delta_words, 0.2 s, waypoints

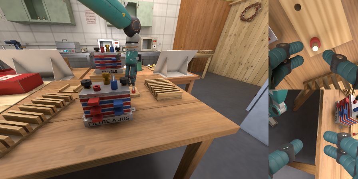R 285 -23 -29, -69 68 25, -28 -57 77, 30, tips 0 -24 145, 12 23 147, -12 23 146. L -8 171 436, 1 100 0, 28 0 96, 27, tips 0 22 145, 12 -22 147, -12 -22 147. Base. Head 28 27. Camera 258, 0 45 89, 100 0 0

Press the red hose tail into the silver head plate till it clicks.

R right 0 ccw 1 close 1t500500500i500500500m500500500 L down 3 ccw 1 close 1t500500500i500500500m500501500 B499500500 E499499
